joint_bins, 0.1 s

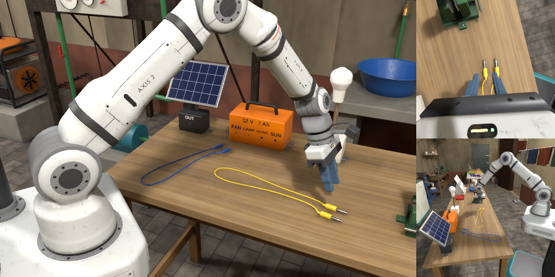R joints 0 46 93 -32 35 90, 679 -64 88, 16 -30 -94, -90 -44 -1, 30. Torso joints 538. Base. Camera 26 -651 675, 40 78 -48, 89 -46 -2

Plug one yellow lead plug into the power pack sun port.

128 132 127 126 126 130 69 128 128 128 128
